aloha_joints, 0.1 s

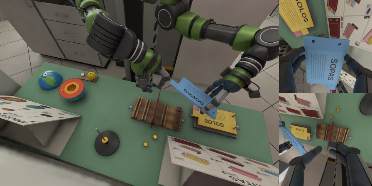R joints -49 30 72 50 -76 114, 402 330 253, -9 26 -96, 38 -88 -28, 16, tips 0 -17 145, 12 16 146, -12 16 147. L joints 70 2 101 64 -96 119, 352 515 210, 32 -32 -89, 93 -10 36, 98, tips 0 56 145, 12 -58 147, -12 -59 147. Torso joints 835. Base. Camera 684 419 653, -49 -26 -83, -45 89 -1
[1.223, 0.036, 1.765, 1.114, -1.675, 2.075, 0.78, 0.000, 0.056, 0.145, 0.012, -0.058, 0.147, -0.012, -0.059, 0.147, -0.860, 0.529, 1.257, 0.871, -1.321, 1.998, 0.13, 0.000, -0.017, 0.145, 0.012, 0.016, 0.146, -0.012, 0.016, 0.147, 0.835, 0.000, 0.000, 0.000]

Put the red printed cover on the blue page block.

[1.237, 0.045, 1.717, 0.937, -1.577, 2.038, 0.66, 0.000, 0.030, 0.145, 0.012, -0.034, 0.147, -0.012, -0.036, 0.148, -0.941, 0.467, 1.298, 0.692, -1.203, 2.075, 0.13, 0.000, -0.017, 0.145, 0.012, 0.016, 0.146, -0.012, 0.016, 0.147, 0.835, 0.000, 0.000, 0.000]
